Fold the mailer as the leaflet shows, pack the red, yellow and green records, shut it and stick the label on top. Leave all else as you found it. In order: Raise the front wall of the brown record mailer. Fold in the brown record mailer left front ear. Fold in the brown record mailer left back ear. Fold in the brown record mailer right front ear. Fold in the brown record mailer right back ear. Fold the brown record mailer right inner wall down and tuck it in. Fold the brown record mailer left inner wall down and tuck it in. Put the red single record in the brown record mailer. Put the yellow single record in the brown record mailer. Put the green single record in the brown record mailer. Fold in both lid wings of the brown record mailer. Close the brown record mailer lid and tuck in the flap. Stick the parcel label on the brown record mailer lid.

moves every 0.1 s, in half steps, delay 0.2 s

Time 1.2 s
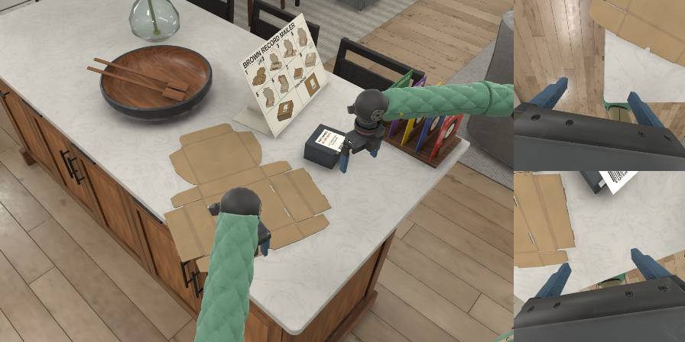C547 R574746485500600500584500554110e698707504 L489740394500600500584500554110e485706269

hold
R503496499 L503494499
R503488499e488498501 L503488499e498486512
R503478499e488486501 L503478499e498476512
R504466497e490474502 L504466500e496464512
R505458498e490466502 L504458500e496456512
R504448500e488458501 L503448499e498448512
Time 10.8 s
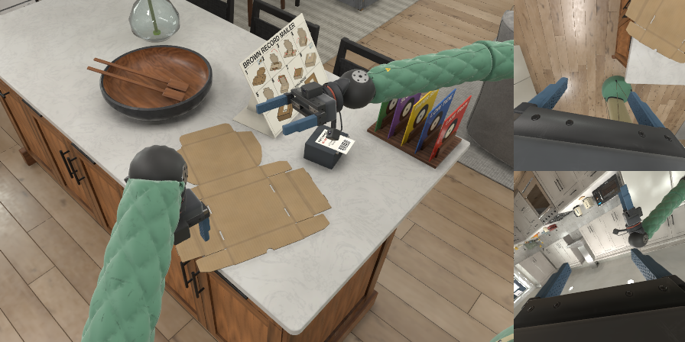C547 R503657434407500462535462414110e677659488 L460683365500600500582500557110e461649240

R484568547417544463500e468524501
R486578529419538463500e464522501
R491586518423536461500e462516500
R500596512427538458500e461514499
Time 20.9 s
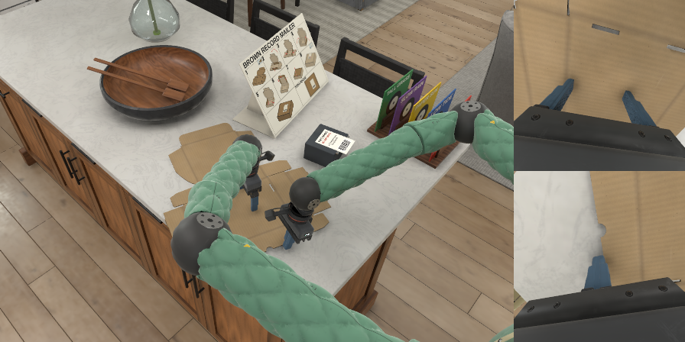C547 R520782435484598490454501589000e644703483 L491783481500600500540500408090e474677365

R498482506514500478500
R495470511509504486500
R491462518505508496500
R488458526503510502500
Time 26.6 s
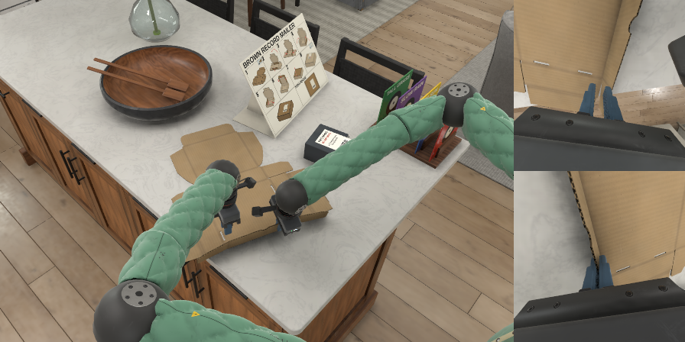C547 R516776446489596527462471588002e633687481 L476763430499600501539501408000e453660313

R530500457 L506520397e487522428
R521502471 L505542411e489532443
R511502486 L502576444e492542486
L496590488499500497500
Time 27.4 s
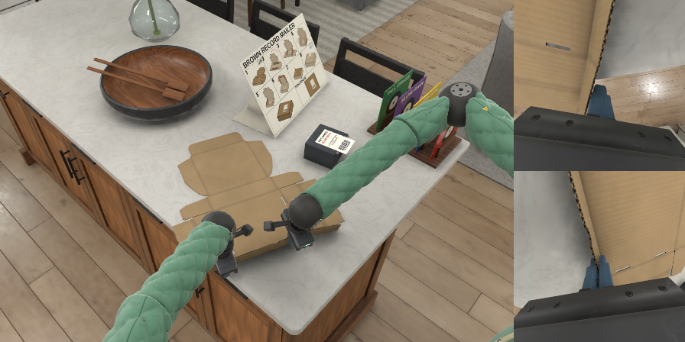C547 R522777436490596526463472588002e634687481 L473779413505600502539500408000e449673298

L520472591511500479500e508524566
L543480585511498479500e509528565
L564486571512498477500e508532558
L581490559513500475500e507538552
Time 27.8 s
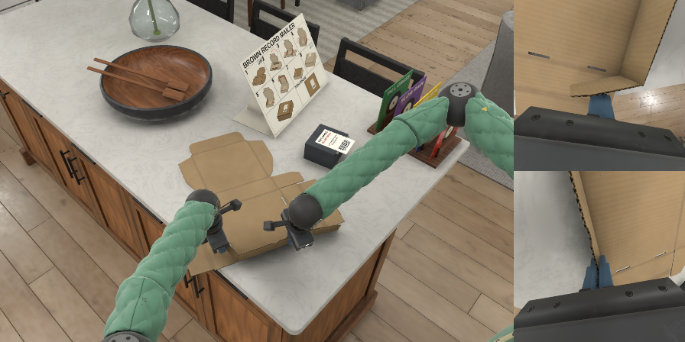C547 R522777436489596527463471588002e634688481 L476775432520598508540499408000e451677308

L593500536513500473500e504548531
L598506513513500473500e500544512
L593516484512500474500
L581512469511500479500
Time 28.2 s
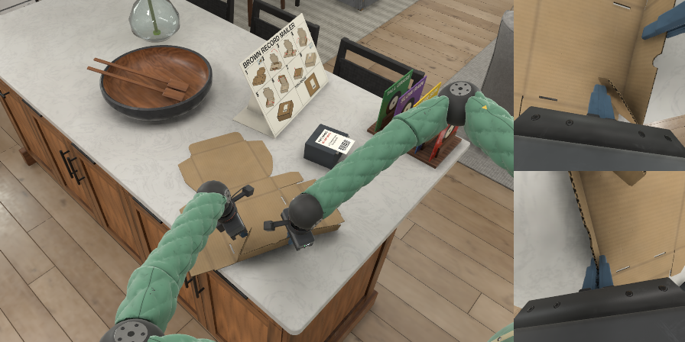C547 R522777436489596527462471588002e634687481 L494775440538591516540499408000e451683313

L552510471506500487500
L522502488
L506498499501500498500
L504498500
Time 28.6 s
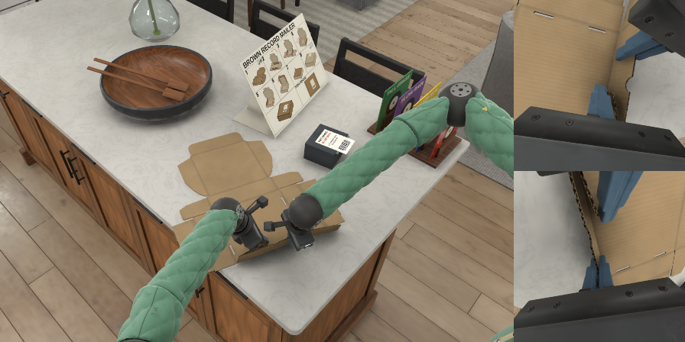C547 R522777436489596526462471588002e634688481 L504777435547586520540500408000e450688308

hold
L501496503
L485492524
L473490542e508508543
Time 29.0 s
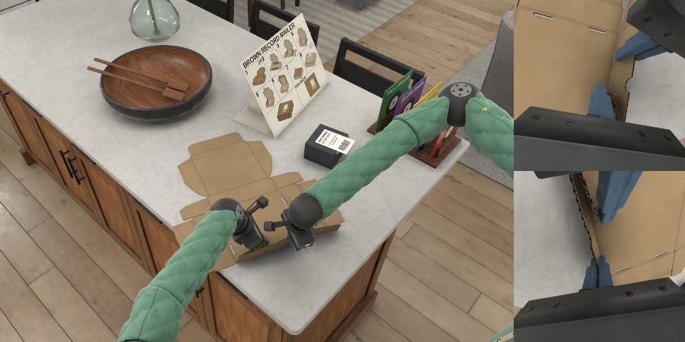C547 R522777436489596526462472588002e634688481 L504778436548586521540500408000e450688308

L479492534e508506540
hold
hold
hold
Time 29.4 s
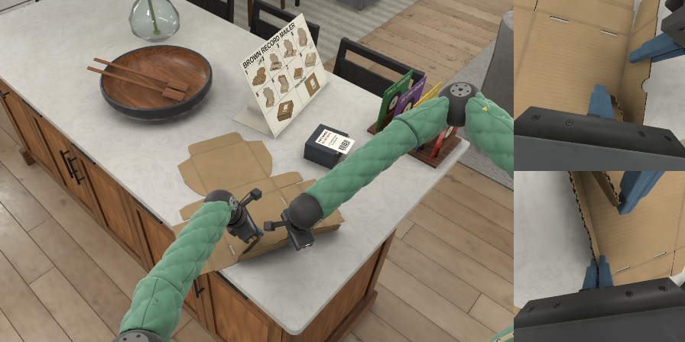C547 R522777436489596526462472588002e634688481 L500777442548586520540500408000e451688312

hold
hold
hold
L488466519497498498540
L469436535493492493540
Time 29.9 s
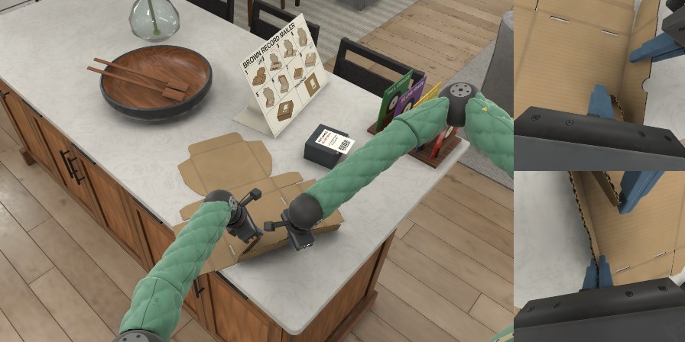C547 R522777436489596526462471588002e634688481 L500776442548586521540500408000e451688312

L450434534485480483540e507494530
L436454523476468475528e507504530
L429468519470462469500e508516529
L426476519469460466500e509524534
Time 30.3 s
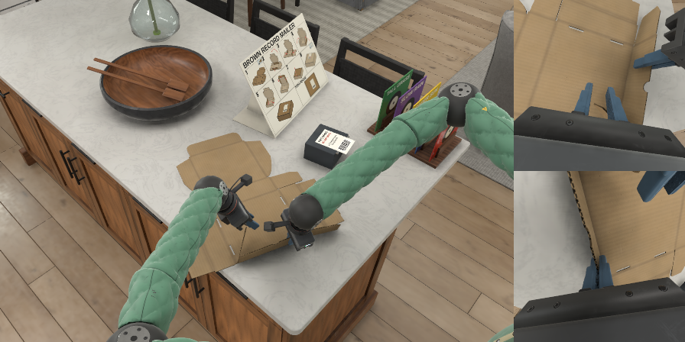C547 R522777436489596526462472588002e634688481 L492766448553583519548489413042e452685315

L425478521469458466500e510524540
L427480522470460469500e513524544
L424478523470460469500e514532549
R503494499497500501500 L422482522469460466500e517558548
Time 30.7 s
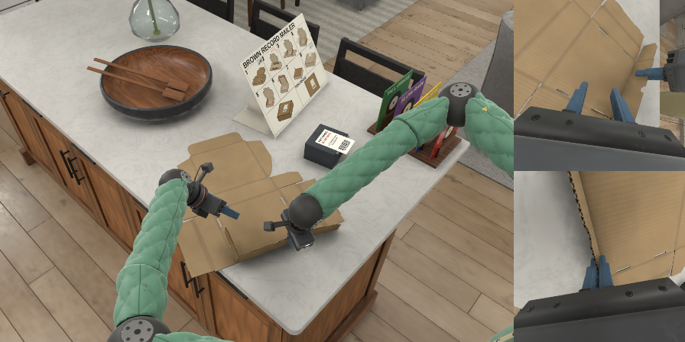C547 R522777436489596526462471588002e634688481 L476762452566573518564458436042e453688320

R502476501492500497500 L426492519471462467500e519584548
R500456504486500496500 L423498520471460467500e525594547
R500442504483500494500 L424504518470460469500e529594559
R500440504483500494500 L424510518470460469500e535582567
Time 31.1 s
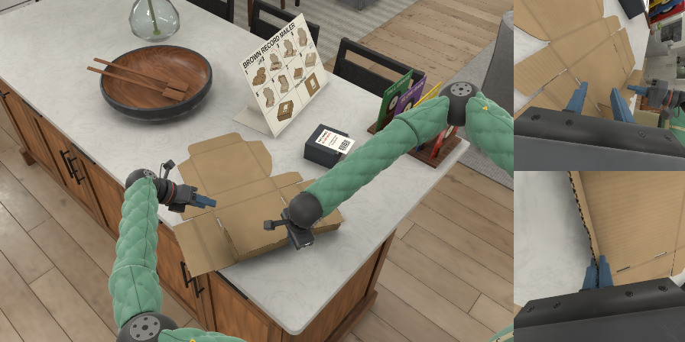C547 R522774437490597523462475589002e635686482 L459759457576561524565432467042e455701325

R501440506483500494500 L426516519469460466500e544576580
R500442507483500494500 L427520518469460466500e548566588
R498442506484500495500 L432522518470462469500e554552601
R498446506485500493500 L436526519472462470500e563540614
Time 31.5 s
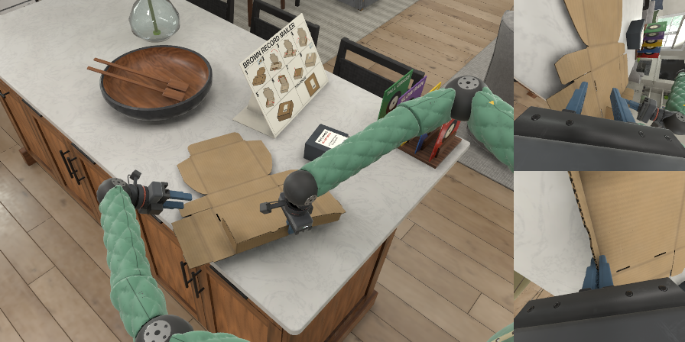C547 R522763438495599510461489591002e638682483 L442762461581548534551414502042e461714333

R501464503490500496500 L477542525479472477500
R502484501 L518560531487482487500
L557544537493492496500
R503496499500500500500 L573516535498496499500
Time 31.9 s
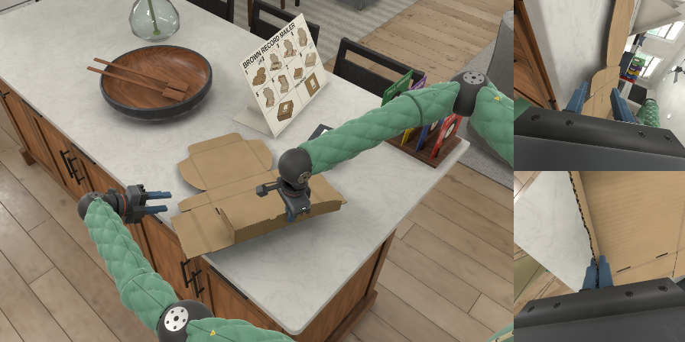C547 R521754439499600502460498592002e639680483 L432770466580540544530409527042e468722345

L568498527e520528517
L554494520502498501460
L531490510499500502460
L512482503500500500460
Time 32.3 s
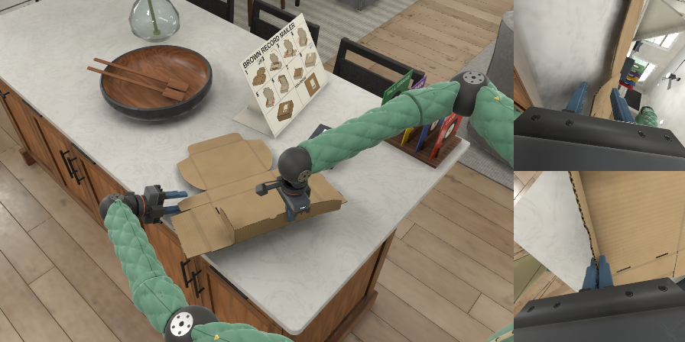C547 R521754439499600502460498592002e639680483 L445775473580539546528409529042e468728341

L504476500
L503474499500500500479
L501472498
L502474497
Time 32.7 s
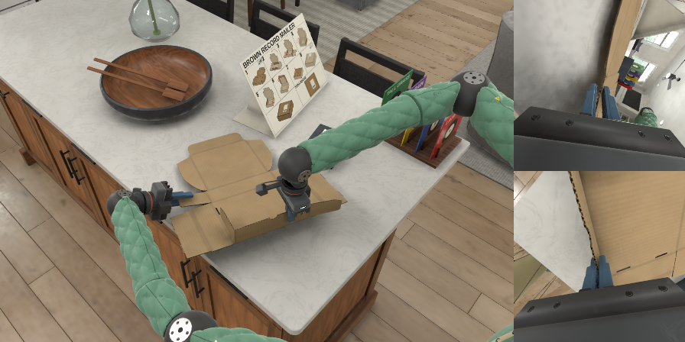C547 R521754439499600502460498592002e639681483 L447772474580539546528409530002e467727340

L502482497
L504490498
hold
hold
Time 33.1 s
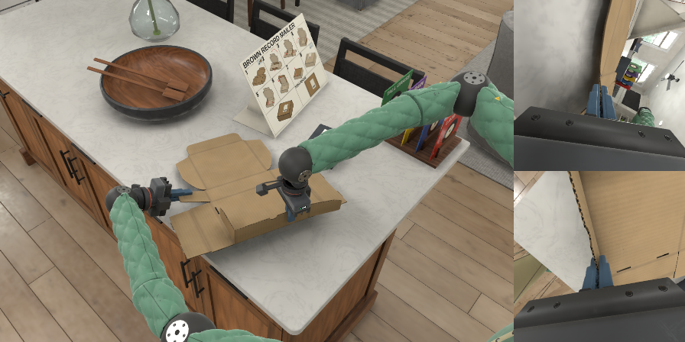C547 R521754439498600502460498592002e639681483 L447768474579539547528409530002e466726338

hold
R504502498504502500500 L505484492517508506500
R505506496508502503500 L508474488535516513500
R506510494510500504500 L509472482542524515500
R505510496510502504500 L511478483540530516500
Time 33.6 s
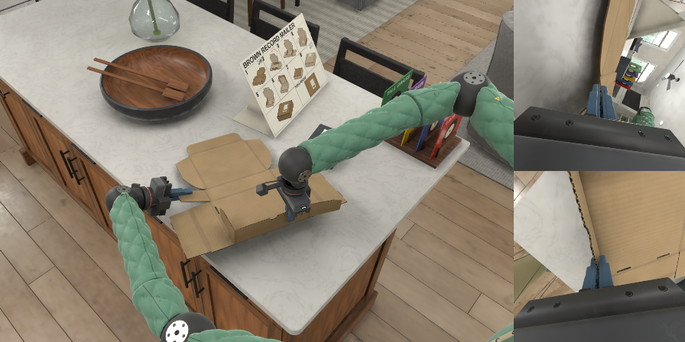C547 R521755439498600503460497592002e639681483 L447767474579538549531408522002e465727335

R505512496510502504500 L512484481539532517500e521494556
R506512499509500501500 L510486480538534519500
R504512500508500503500 L508490479535536523500
R506512499508500503500 L508494479533538526500
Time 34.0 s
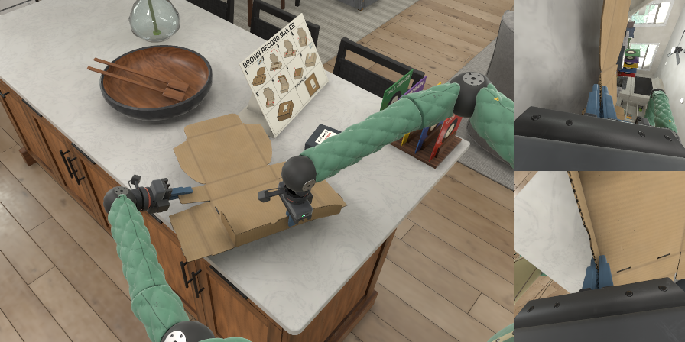C547 R521758437495599509460490591002e638681483 L448763471583533545543410487003e465728335

R506512499509500501500 L508498479529538528500
R507514497507502500500 L510500478527538532500
R506516499507502500500 L510504478525534535500
R506518499507500500500 L508508479521530537500
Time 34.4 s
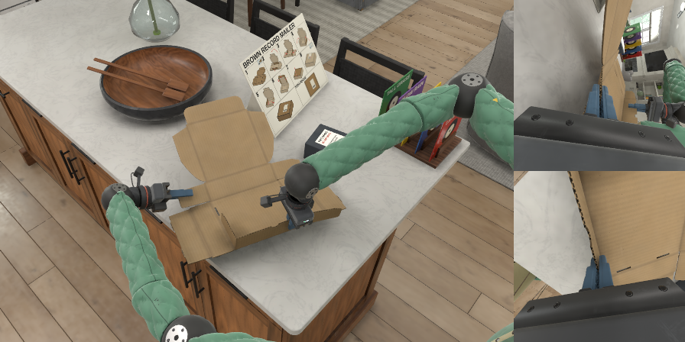C547 R521761437492599513461485591002e638682483 L449762468586536536549422461003e466726339

R506520499508500498500 L508510479520530543500e500472522
R506522499508502498500e477508492 L508514479518528547500e495472511
R504522500508500498500 L506516480515524547500e494474498
R506524499507500497500 L506522480512520548500
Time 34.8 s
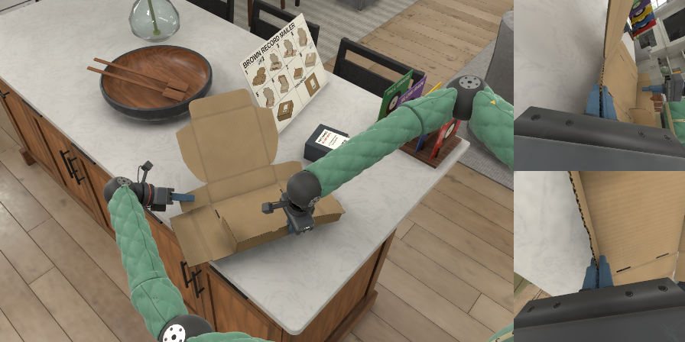C547 R522766437491598516461481590003e637684482 L450764465581552528556444440003e463723334

R504526500507500497500 L506524480510518551500
R504524500507500497500 L507524481509512553500
R504520500506500499500 L511520479504498550500
R504520500506500499500 L514520474500484548500
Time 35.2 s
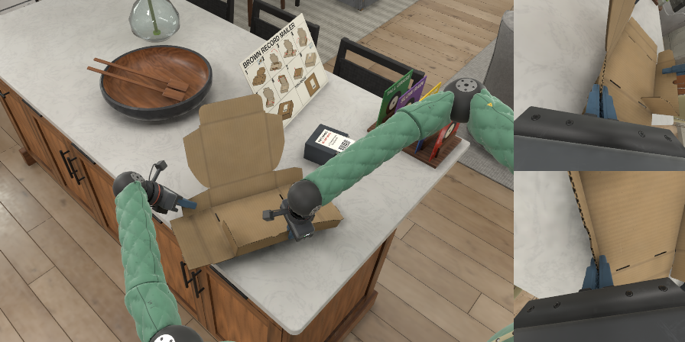C547 R522772436490598519462478590003e636686482 L451769461565572526563469429003e459720325

R503518499 L519520474496474543500
R501514498 L521518475496466536500
R500506500 L525512480494460527500e489482472
L526508481493458519500
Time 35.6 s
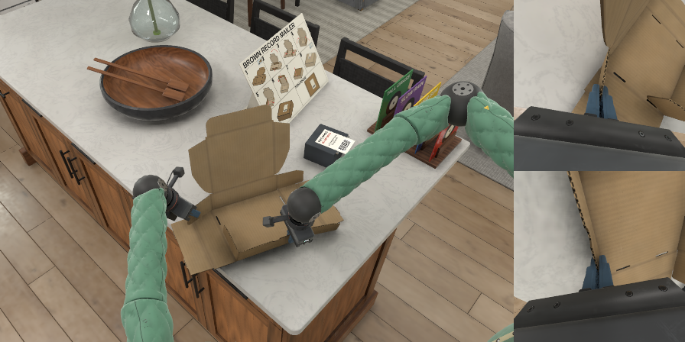C547 R522776436491597522462477589002e635688481 L454773456538586534579490439003e455717311

R501502503 L529504485493456515500
L530504486492456512500
L531504489493456507500
L531504492494454506500
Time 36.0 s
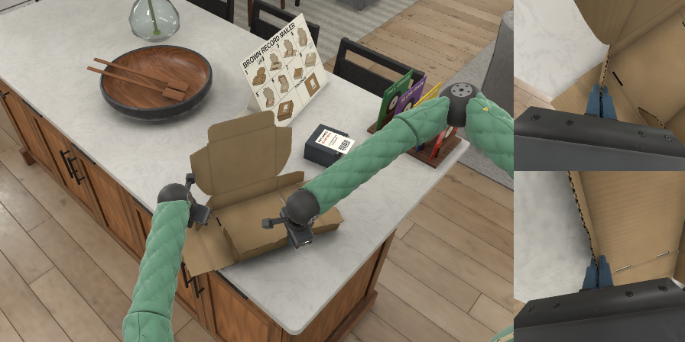C547 R522776436492597522461477589002e634688481 L458775453516590541595498468002e453713304

R499504502 L533506493495454504500e502500515
L534504495495456504500e503502521
L534504498496456502500e505506529
R501504503 L535504501496456502500
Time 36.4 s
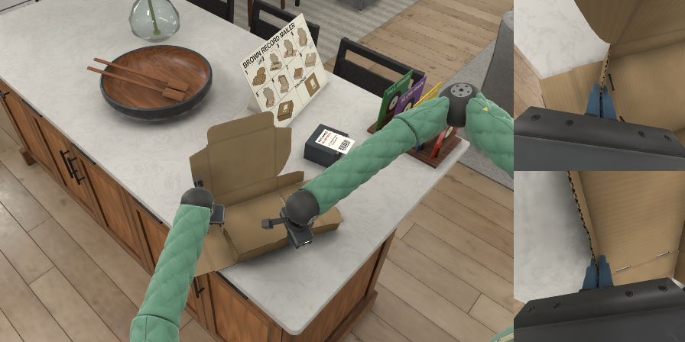C547 R522777436493597522461477589002e634688481 L463775452499590543600499503002e452713303

L536502504497456501500
R501504503 L535504505498458499500
L526508504498474499500
L516512501
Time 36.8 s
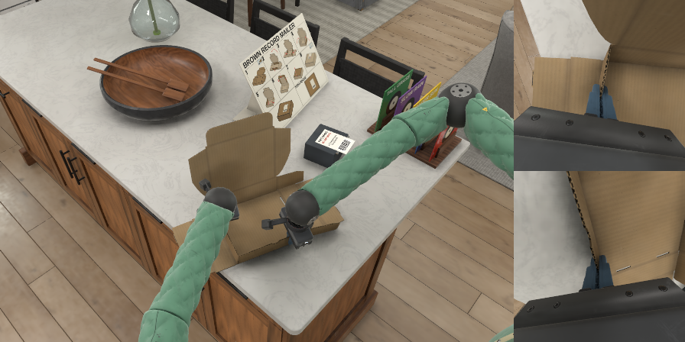C547 R522777436493597522461477589003e634688481 L469776453484590540593500536002e453715307

L511512498495502497500
hold
hold
R499504502500500504523
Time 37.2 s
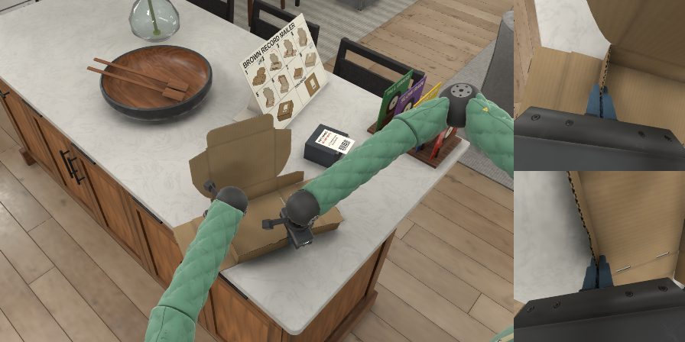C547 R522777436492597522461476589002e634688481 L470776453480589540590501544002e454716308

hold
hold
hold
R509470494499502502500
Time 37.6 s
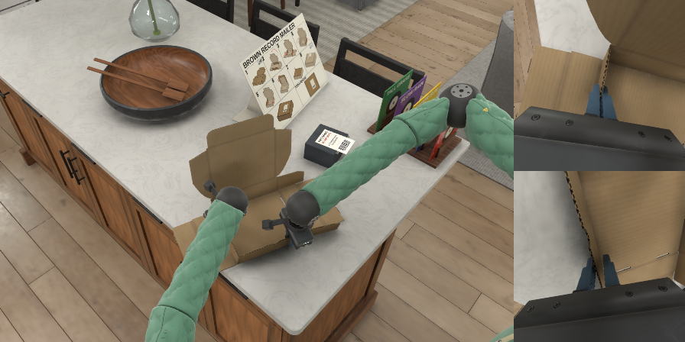C547 R522778437491597522461476589025e634689481 L470776453480589540590501544002e454716308

R516428482497500501500e505466503
R537408483492500497475e527456510 Le505508518
R569422496485500493500e558468520 Le505508518
R597456512482500491500
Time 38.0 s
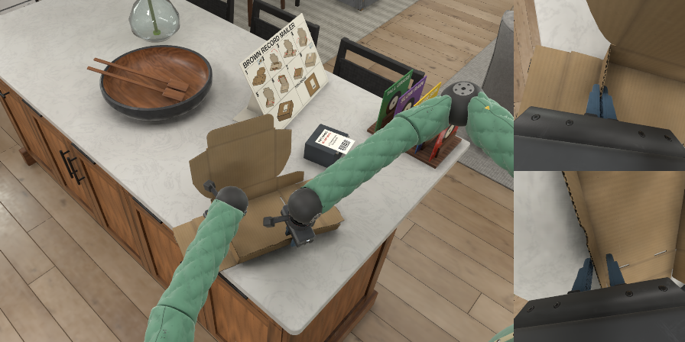C547 R524769434490597521461477589025e638682482 L470776453480589540590501544002e454716308

R611488519480498490500
R613516520480498490500
R606540520479500492500e597534519
R582570517485500493500
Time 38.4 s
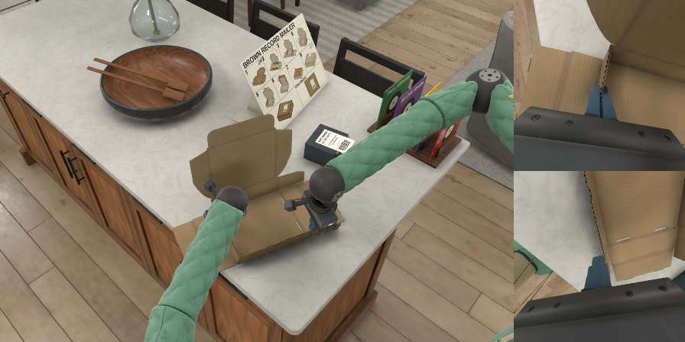C547 R543762437496600509460490591000e658682488 L470776453480590540590501544002e454716308

R541592514493500496500
R510586525
R489540555
R477496573e496496500
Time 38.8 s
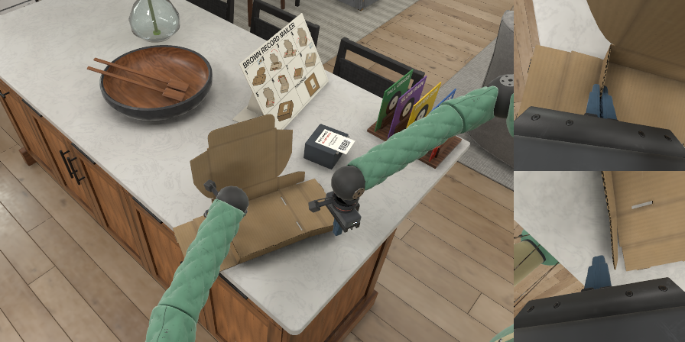C547 R556777440500600500459500591000e668692489 L470776453480590540590501544002e454716308

R466480576
R450478563
R436478549
R423482532
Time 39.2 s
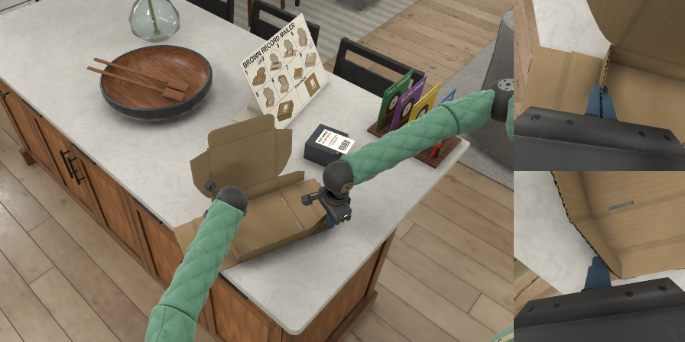C547 R550778454500600500459500591000e667691489 L470776453480590540590500544002e454716308

R420486513e420504484
R421490494e413506480
R420492477e412506477
R426498460e416512475
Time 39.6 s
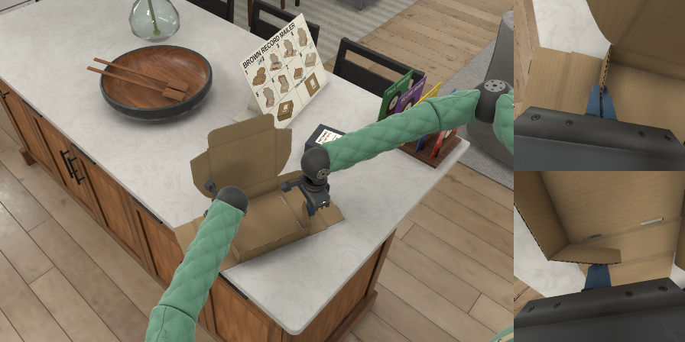C547 R534775460501600500459500591000e652690487 L470776453480590540590500543002e454716308

R438504449e422518474
R452508434e429520474
R470514424e440524476
R486510436e457516482
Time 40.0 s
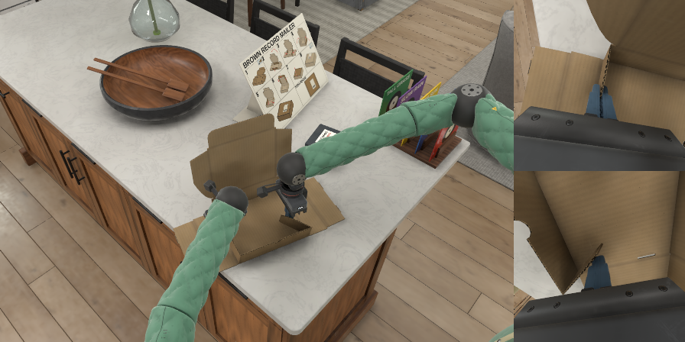C547 R519776451501600500459500591000e637692482 L470776453480590540590500543002e454716308

R495504466e476512489
hold
L507510500
R504498500
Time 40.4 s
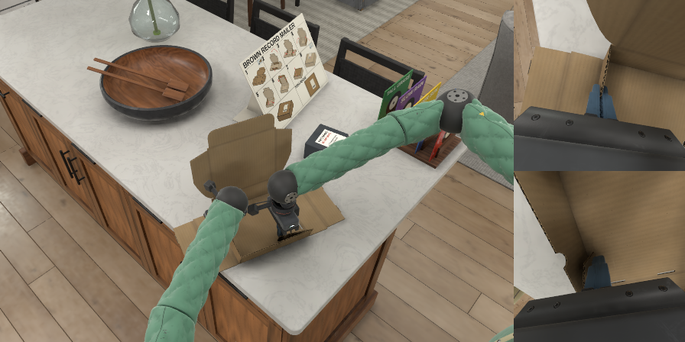C547 R516778441500600500460500591000e632693480 L470776453480590540590500543002e454716308

hold
R500496514
R492492542
R490490548
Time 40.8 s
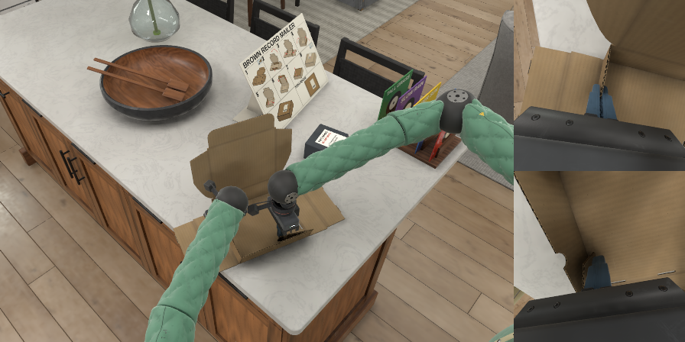C547 R516778441500600500459500591000e633693480 L470776453480590540590500543002e454716308

R496492528
hold
R503498499
hold
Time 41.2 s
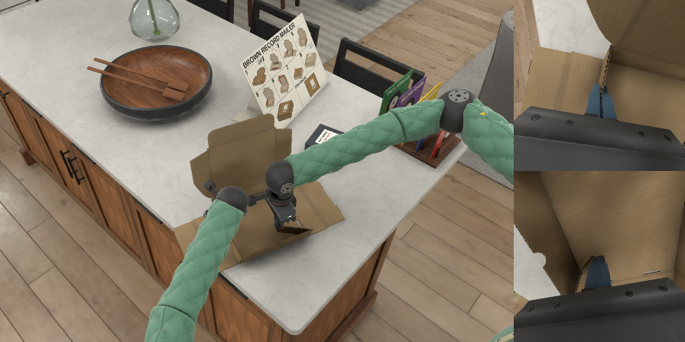C547 R514777449500600500459500591000e633693481 L470776453480590540590500543002e454716308

hold
hold
R504496498
hold
hold
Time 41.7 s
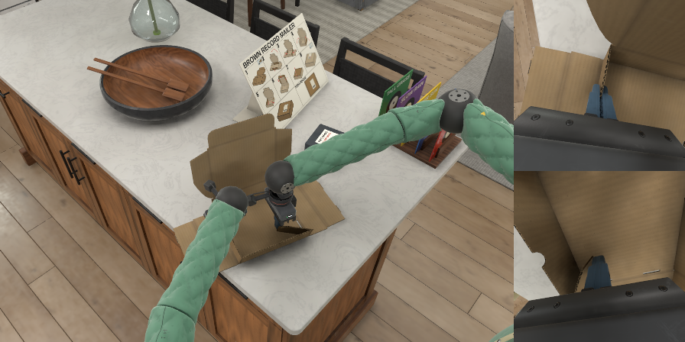C547 R514777449500600500459500591000e634693481 L470776453480590540590500543002e454716308

R503498499
hold
R502492504
R501462524497504501500
R506432546496512502500e515476507
R528426556492532505500e541474517
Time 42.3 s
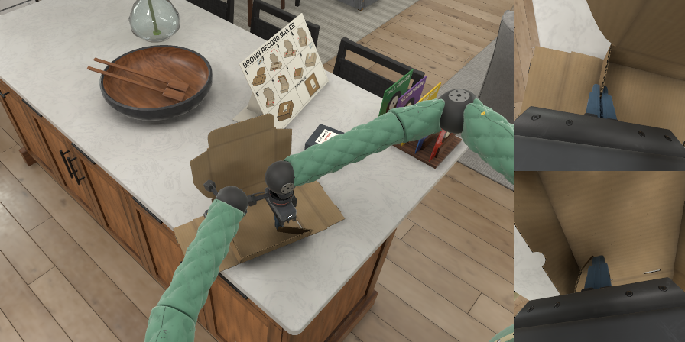C547 R514776449500600500460500591000e634692481 L470776453480590540590500543002e454716308

R551438554488550504500 Le504504519
R566452556485560505500
R565458558484560506500
R562470566484560506500
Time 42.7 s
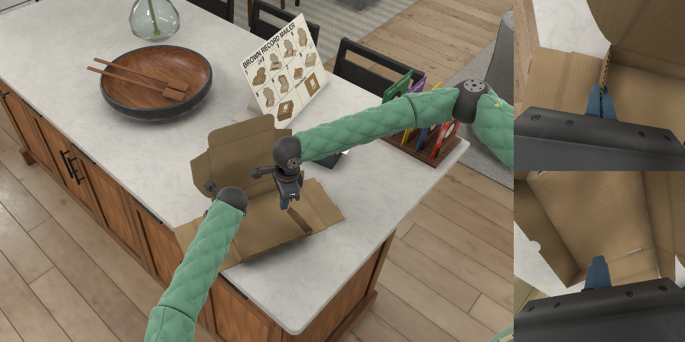C547 R521762460497600494484505599000e649686486 L471777453480590540590500543002e454715308

R556474571484560506500
R550482577482560505500e572514510
R546490581484560506500e564512508
R536496589484560506500
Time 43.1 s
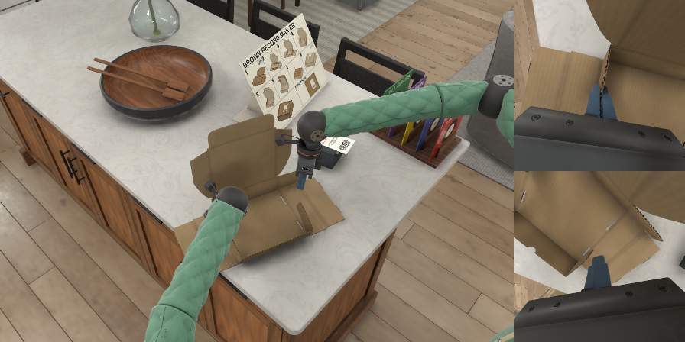C547 R533756474487598486527517595000e668688489 L471777453480590540590500544002e454715308

R524504589485558505500
R500506593485560505500
R478518586485560505500e481530497
R467540567486558508500e472534496
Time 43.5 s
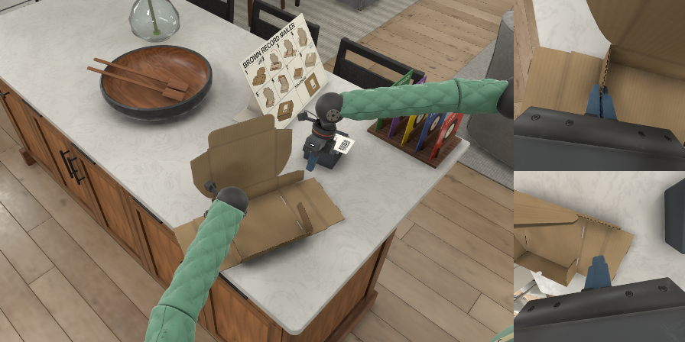C547 R539756493477596483563528572000e678691490 L471777453480590540590500544002e454715308

R464562541487552506500
R467588510492532505500
R473594483500512504500
R500562455508502510500e498534496
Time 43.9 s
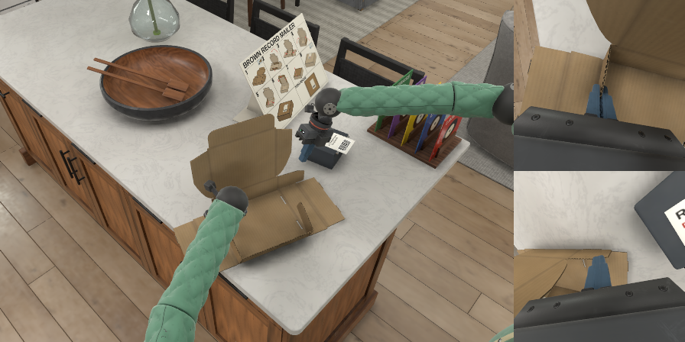C547 R532766505467593484584537539000e674698489 L471777453480590540590500544002e454715308

R521522433518498516500
R527494425528498520500
R512494422531500515500
R489494424530502505500
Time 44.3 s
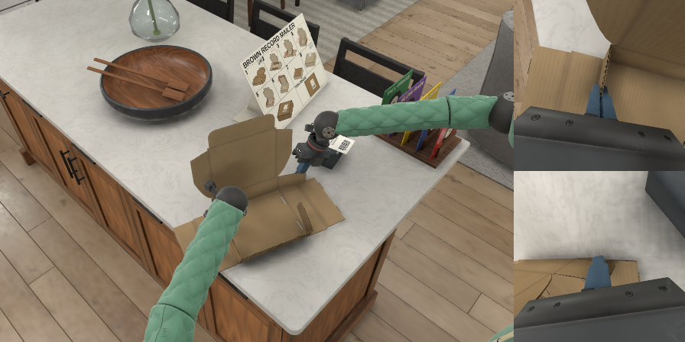C547 R533777496459591492582540541000e681701489 L471777453480590540590500543002e454715308

R470496424528504494500e435484499
R453498432522506483500e397482494
R444500443521508475500e373476488
R435500456520510472500
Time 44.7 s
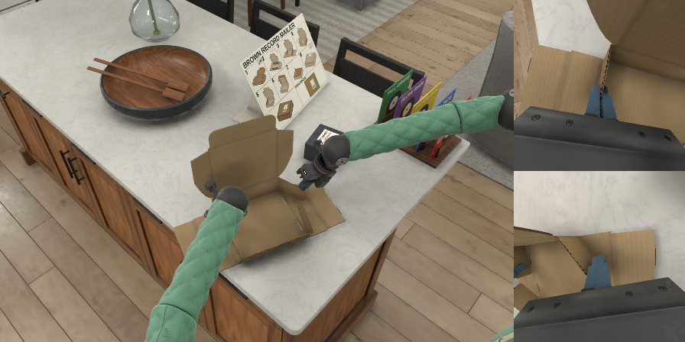C547 R529777480458590512582532547000e671697489 L471777453481590540590500543002e454715308

R431498468522512473500
R425496483524512477500
R427496499522510483500e370492458
R453496503515506491500e415496470
